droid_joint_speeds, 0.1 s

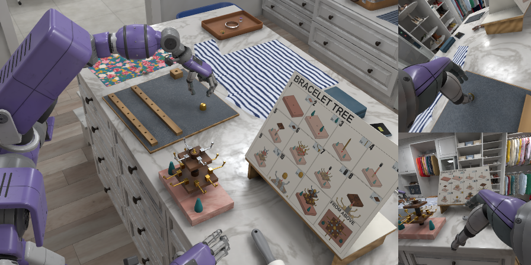R joints 19 64 10 120 -78 35 -172, 474 -220 1041, 20 74 -64, 91 11 41, 96, tips 15 -12 123, 21 106 124, 4 106 125, -13 107 122. L joints 120 70 -93 73 98 -55 -10, 585 453 1008, -1 -1 -100, -98 20 1, 39, tips 15 -20 124, 23 -74 125, 6 -74 125, -10 -40 66. Torso joints 427. Base. Camera 388 -826 1904, 11 76 -64, 99 -15 0

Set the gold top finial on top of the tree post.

[-0.01, 0.00, 0.01, 0.00, 0.00, 0.00, 0.00, 0.00, 0.000, 0.000, 0.000, 0.000, 0.000, 0.000, 0.000, 0.000, 0.000, 0.000, 0.000, 0.000, -0.32, -0.21, -0.03, -0.61, 0.12, 0.24, -0.16, 0.59, 0.000, 0.000, 0.000, 0.000, 0.000, 0.000, 0.000, 0.000, 0.000, 0.000, 0.000, 0.000, 0.001, 0.000, 0.000, 0.00]
